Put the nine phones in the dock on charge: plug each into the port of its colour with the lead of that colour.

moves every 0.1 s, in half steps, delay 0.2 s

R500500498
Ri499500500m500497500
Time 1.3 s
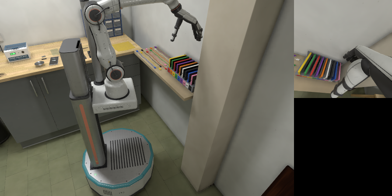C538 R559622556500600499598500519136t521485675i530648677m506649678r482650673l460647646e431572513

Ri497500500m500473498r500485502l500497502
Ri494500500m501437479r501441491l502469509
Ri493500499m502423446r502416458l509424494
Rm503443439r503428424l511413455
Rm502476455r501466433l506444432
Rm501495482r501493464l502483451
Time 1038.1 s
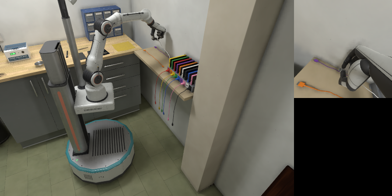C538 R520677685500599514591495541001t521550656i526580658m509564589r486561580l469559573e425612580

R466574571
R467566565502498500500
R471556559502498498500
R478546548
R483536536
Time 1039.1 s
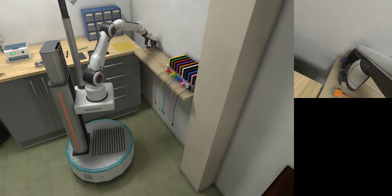C538 R506708715499599514590494544001t521550656i526580658m509564589r486561580l469559573e428623600

R500500498m500499503r500499503
hold
hold
hold
hold
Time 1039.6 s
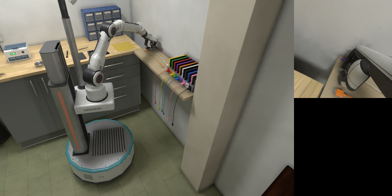C538 R506710715499599514590494544000t522550656i526581658m509563592r486560583l469558574e428624600

Rm500500501l501499501
hold
R500498498
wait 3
Rt500503499i500497499
Rt499500500i500499500
Rt500499500i500501500
Rt500498500i500502500
Rt501497500i500503500
Rt501495499i499507499m500499504r500499503l500499502
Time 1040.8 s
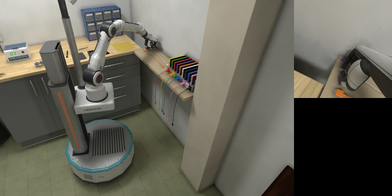C538 R506710715499599514590494544001t522550656i526581658m509563593r486560583l470557575e429624600

Rt502492499i499509499m500499507r500500504l500499505
Rt502495499m500500508r499501505l500499505
Rm500500507r499501505l501499505
Rm500500505r500500503l501499504
Rr500500502l501500502
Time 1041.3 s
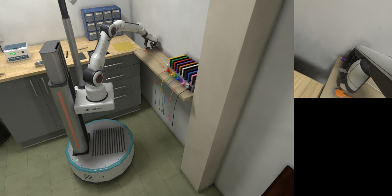C538 R506710715499599514590494544013t524542655i525590657m509562600r486560587l469556580e429624600

Rr500499502l500500502
Rm500500501
R498498498
Rr500499501l501500501
Rr500499501
Rr500499501
R500500498r500499501
R500498498
R498494498
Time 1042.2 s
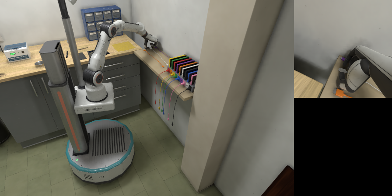C538 R506710715499599514590494544013t524542654i525592657m509562605r486558593l470555585e429624600

R496488494
R491484491
R489482489502498502500
R489480489
R491484489
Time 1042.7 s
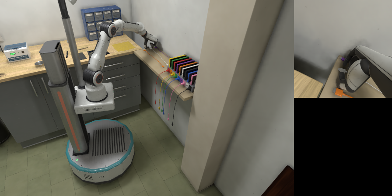C538 R506708715499599515590494544013t524542654i525592657m509562605r486557593l470555585e428623600

R489488491
R491492493
R496496494
hold
hold
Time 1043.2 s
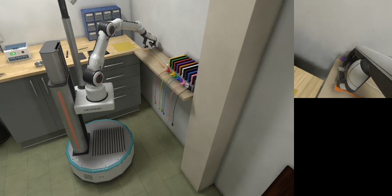C538 R503705713499599516589494545013t524542654i525592657m509562605r486557593l470555585e426620597

hold
hold
R504500496500498502500i500499499
R511502491500496502500t500503499i500496498m500500499r500500499l500500498
R519504486500492500500t500502500i500497500m499500500r500500501l501500500
R523504486502490500500t500501500i500499500r500499500
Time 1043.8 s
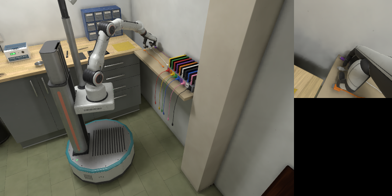C538 R504706712497599515589495546013t524542654i525591656m509562605r486557593l470555585e427620597

R523506486502490500500t500503499i500498499m500500498r500500498l501501498
R517508489502492500500t500503500i500496500m500500501r500500501l500501500
R509510491t500504501r500500501l500500501
R502510496t500503501i500497501
R500508498500500500500t500501500i500499500m500501500r500500499l500499500
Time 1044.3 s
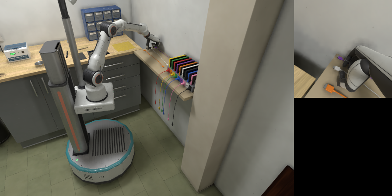C538 R510708709496599515585495552007t524546654i525587656m509561604r486557593l470556584e430621595

R500506498t501503498i501496498m500500497r500501497l500500497
Rt500499500i500499500m500501500r500501500l501500500
Rt500501499i500497499m500500499r500500499l501500499
Rt500500501i500501501m500500502r500500502l500500502
Rt500500501l500500501
